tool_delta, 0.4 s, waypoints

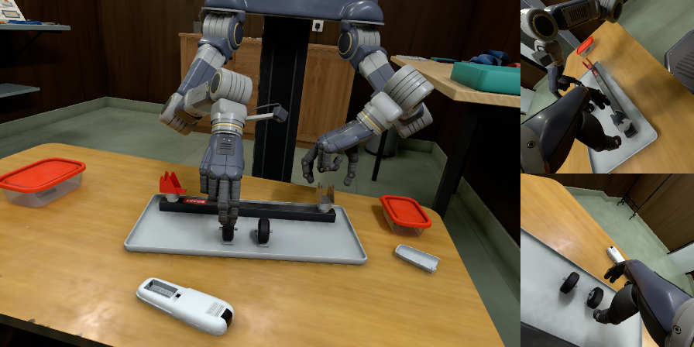R -34 325 573, 0 100 0, 1 0 -100, 64, tips 15 7 125, 24 87 125, 6 86 125, -10 41 66, -21 39 59. L 174 292 675, 0 100 0, 99 0 -11, 64, tips 15 -7 124, 24 -87 126, 7 -86 125, -10 -40 66, -21 -39 60. Base. Camera 901, 3 40 92, 100 -8 0

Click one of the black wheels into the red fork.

R500500534500500500501t500500500i500501500m500500500r500500500l500500500 L499500500501501500501t500500500i500500500m500500500r500500500l500500499 B500499500
